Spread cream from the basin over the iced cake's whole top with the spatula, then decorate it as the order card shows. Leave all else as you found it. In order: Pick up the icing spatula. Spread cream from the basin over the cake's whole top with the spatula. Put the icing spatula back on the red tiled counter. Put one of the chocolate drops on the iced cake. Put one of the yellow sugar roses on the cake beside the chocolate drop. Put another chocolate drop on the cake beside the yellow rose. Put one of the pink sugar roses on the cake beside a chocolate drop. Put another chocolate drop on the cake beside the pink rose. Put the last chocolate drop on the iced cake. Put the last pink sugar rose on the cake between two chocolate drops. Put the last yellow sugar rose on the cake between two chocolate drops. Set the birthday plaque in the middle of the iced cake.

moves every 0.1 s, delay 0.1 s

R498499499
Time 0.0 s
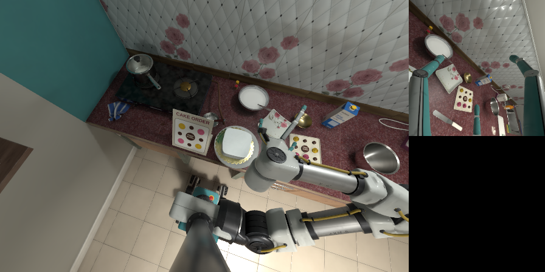C569 R583637316558537573580458458175t500404700i583548700m417548700e626602242

B499496500
B497487500
B494474500
B491461500
B488450500
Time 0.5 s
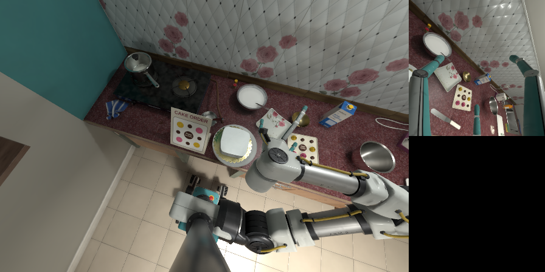C569 R586637315558537573580457458175t500404700i583548700m417548700e632603239

B486444500
B485441500
B486441500
B486444500
B487450500
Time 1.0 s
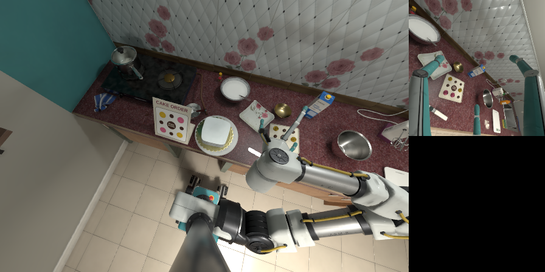C569 R584637316557537573581459458175t500404700i583548700m417548700e627603241

B490457500
B493467500
B495480500
hold
hold
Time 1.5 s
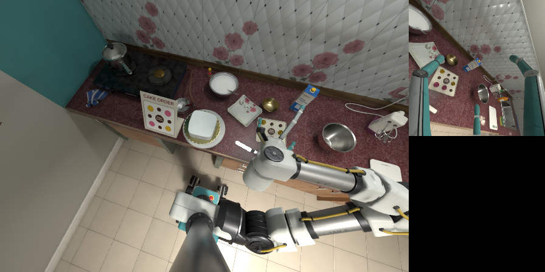C568 R580637317557537573581459458175t500404700i583548700m417548700e621601245

hold
hold
hold
hold
hold
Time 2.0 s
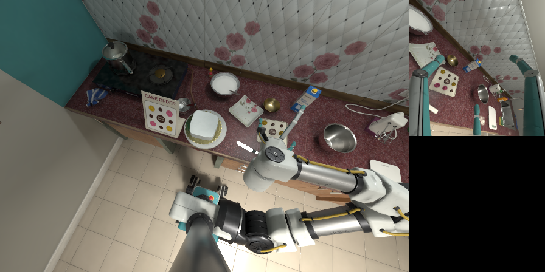C569 R583637316558537573580458458175t500404700i583548700m417548700e626602242

hold
hold
hold
R500502499496496501500t500503500i497499500m503499500e510509481
R503507498490492503500t500509500i492496500m508496500e516516467
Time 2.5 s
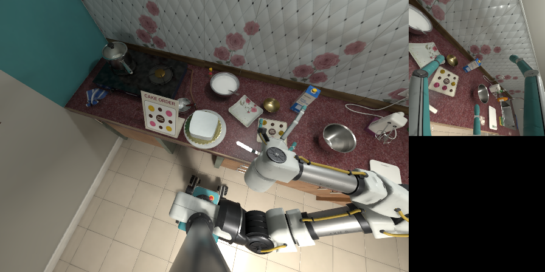C569 R583637316557538573581458459175t500404700i583548700m417548700e627602241

R506512497484487505500t500512500i490494500m510494500e523529457
R508516497479483506500t500511500i491494500m509494500
R509520498476480507500t500511500i491494500m509494500
R510522499475478508500t500511500i490495500m510495500
R510523499475477509500t500511500i490495500m510495500
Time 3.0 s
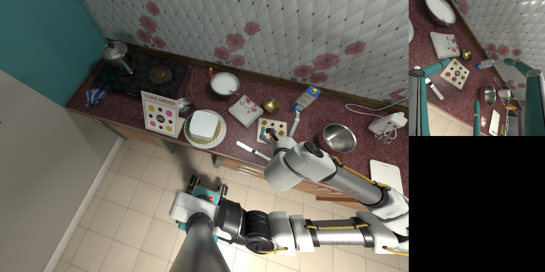C569 R585646316537563569590457491141t500423700i567538700m433538700e636616226

R511524499476476510500t500511500i490495500m510495500
R512526499478475511500t500511500i491494500m509494500
R512528500480474512500t500511500i491494500m509494500
R513529499483473514500t500511500i490494500m510494500
R514531499485472515500t500511500i490494500m510494500
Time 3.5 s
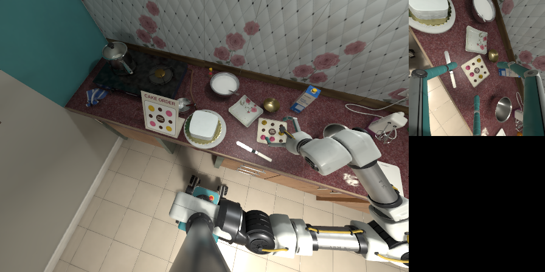C569 R588659314503585552591476534106t500441700i552530700m448530700e641632217

R515532499488472517500t500511500i490494500m510494500
R516533498492471518500t500512500i490494500m510494500
R518537497497471519500t500512500i490494500m510494500
R519545496502471518500t500512500i490494500m510494500
R519558496508474516500t500512500i489494500m511494500
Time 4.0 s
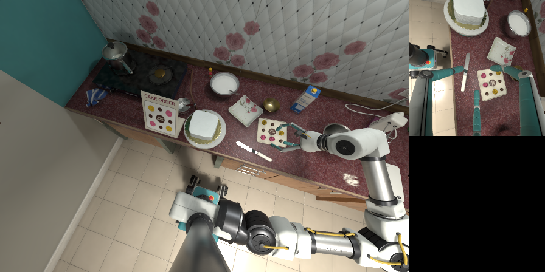C569 R592674313463586535572502570069t500460700i536520700m464521700e642645208

R517570495511478513500t500505499i494497499m506497499
R513577495511484509500t500519495i476487493m524486493
R509578496509489506500t500502500i497499500m503498500
R504575497506494503500t500513498i485491497m515491497
R502569498504497501500t500492503i510505504m490506504
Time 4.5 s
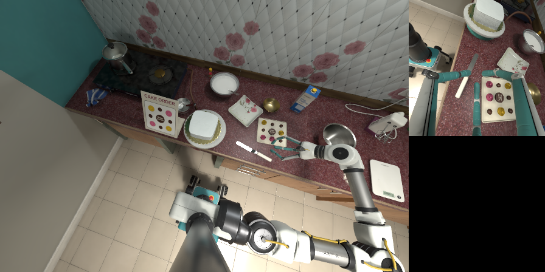C569 R596704312443575534553501585037t500474698i521512698m479512698e640653197

R500555498
R499541499i510506502m490506502
R499524499
hold
hold
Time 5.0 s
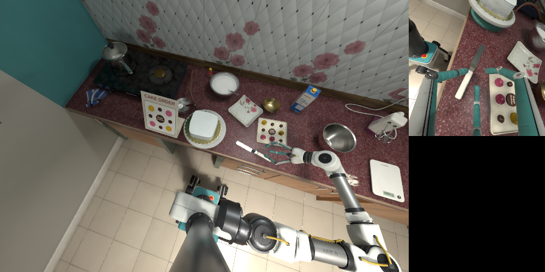C569 R597720311443574535553500585050t500469700i527516699m473516699e640655197

hold
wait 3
R498497499
hold
R498497499
hold
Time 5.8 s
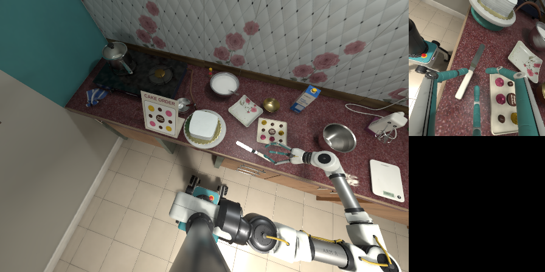C569 R597720311443574535553500585050t500469700i527516699m473516699e640655197

hold
hold
Rt500491500i487493502m513493502
hold
Ri486492501m514492501
Ri487492498m513492498
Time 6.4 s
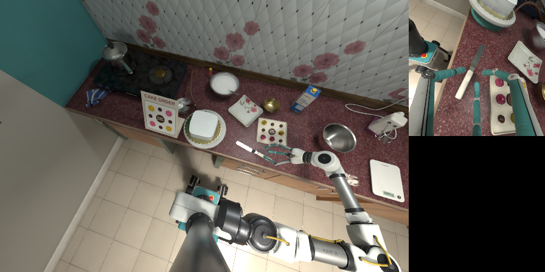C569 R597720311443574535553500585037t500460700i515509701m485509701e640654197

hold
hold
Rm502499500
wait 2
R498509501500499500500
R498520502
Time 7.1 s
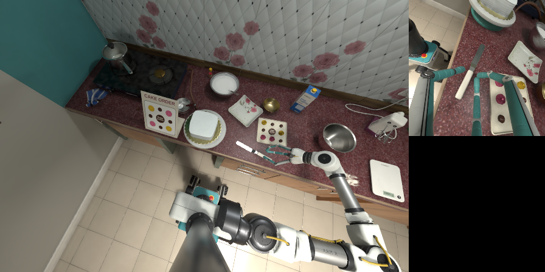C569 R597720311443574535552500585023t500460700i506503699m494503700e640655197

R499530502
R499531502500499500500
R499524500
R499515500
R498508500
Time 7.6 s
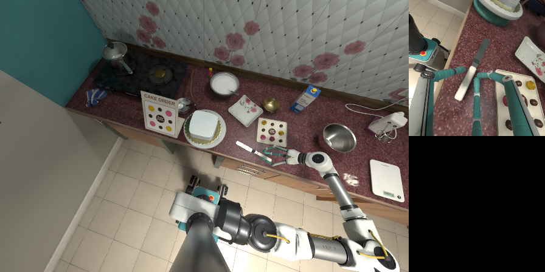C569 R597731312442574534551500586023t500460700i506503699m494503700e640656200

R498505500
R498505499
R499505499e499503501
R499505499e499504501
R499505500e499505501
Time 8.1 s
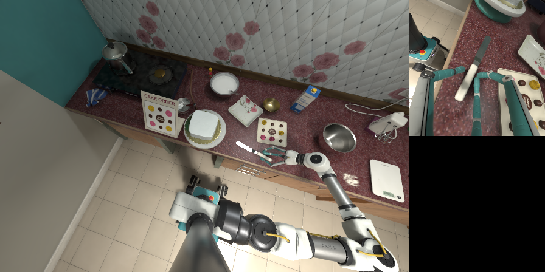C569 R596734312442574534551500586023t500460700i506503699m494503700e640656200

R499506500
R499505499
R499503499
hold
hold
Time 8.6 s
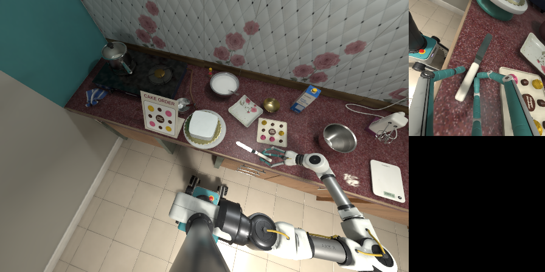C569 R596736311443574534551500586023t500460700i506503699m494503700e640657200

hold
hold
R499499499500500500500t500513500i494497497m506497496
Rt500516501
Rt500516501
Rt500516500
